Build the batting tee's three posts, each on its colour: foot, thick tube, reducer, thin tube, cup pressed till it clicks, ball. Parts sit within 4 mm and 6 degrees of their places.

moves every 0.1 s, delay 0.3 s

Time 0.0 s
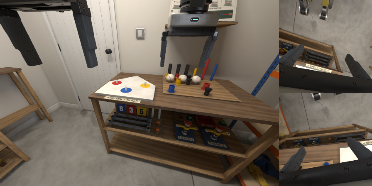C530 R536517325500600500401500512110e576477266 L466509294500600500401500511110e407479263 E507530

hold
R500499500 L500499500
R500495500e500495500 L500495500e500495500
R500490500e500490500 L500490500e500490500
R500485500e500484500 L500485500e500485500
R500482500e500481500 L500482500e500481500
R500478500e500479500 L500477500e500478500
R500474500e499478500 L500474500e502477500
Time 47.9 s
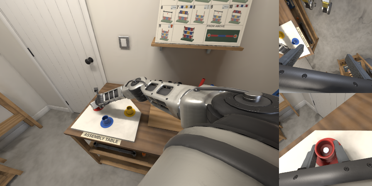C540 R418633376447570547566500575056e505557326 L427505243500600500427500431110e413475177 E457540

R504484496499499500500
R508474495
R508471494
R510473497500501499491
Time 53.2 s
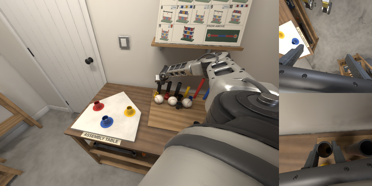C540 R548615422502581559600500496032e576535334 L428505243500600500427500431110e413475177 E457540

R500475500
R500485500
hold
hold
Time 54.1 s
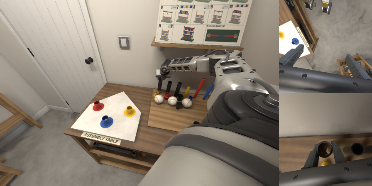C540 R548604422502581559600500496032e580532332 L428505243500600500427500431110e413475177 E457540

R446491487500490500500
R445491486500489500500
R444491486500489500500e482495510
R444491486500489500500e478494510
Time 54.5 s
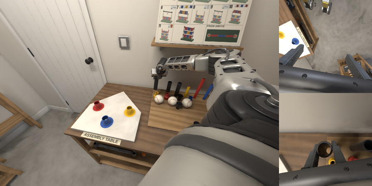C540 R535600419497581559600500505032e578532333 L428505243500600500427500431110e413475177 E457540

R444491486500489500500
R445492485500490500500
R444491485500490500500
R445491485500489500500
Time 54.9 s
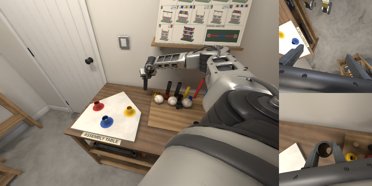C540 R509596412487581557597500523032e568530338 L428505243500600500427500431110e413475177 E457540

R448492486500489501500e471495506
R453493486500491501500
R462494488500493500500
R468497487500494500500
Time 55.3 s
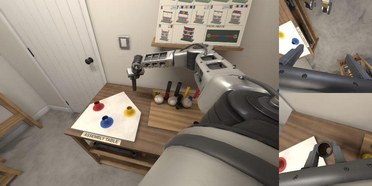C540 R488593407480581555593499536032e559530340 L428505243500600500427500431110e413475177 E457540

R464501483500492500500
R455503479500491500500
R450504476500490500500
R449505474500489500500
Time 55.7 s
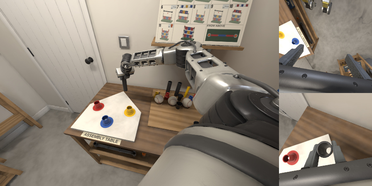C540 R469590400472581552588500547032e546528342 L428504243500600500427500431110e413475178 E457540

R448504474500489501500e463503497
R448505475500489500500e461502494
R449504475500490500500
R451504475500490500500
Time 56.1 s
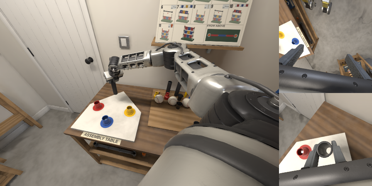C540 R450591391466581548581500559032e535529342 L428504243500600500427500431110e413475178 E457540

R457503479500491501500
R467504484500493500500
R479508490500496500500
R490512495500498500500
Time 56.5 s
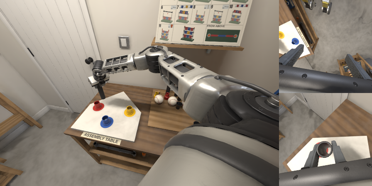C540 R426594379458581541570500572032e515533337 L427505243500600500427500431110e413475178 E457540

R497509499
hold
hold
hold
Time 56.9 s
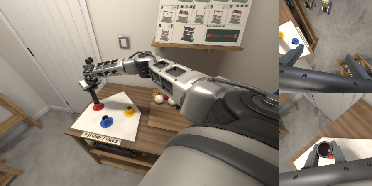C540 R418597375456581538566500575032e510535335 L428505243500600500427500431110e413475178 E457540

R501501500
R501502500
R501504500501500501500
R500505500
R500505500500500500500
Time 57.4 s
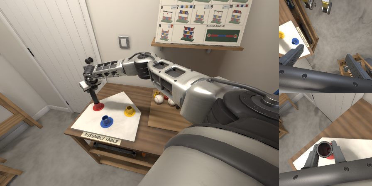C540 R418598375456581538566500575032e510536335 L428505243500600500427500431110e413475177 E457540

R500504500
R500504500
R500505500
R500505500
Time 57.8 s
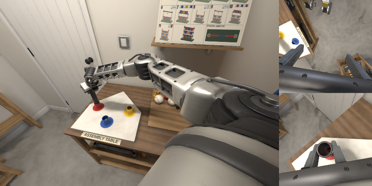C540 R418600375455581539566500575032e510537335 L428505243500600500427500431110e413475177 E457540

R500505500
R500506500
R500506500
R500505500
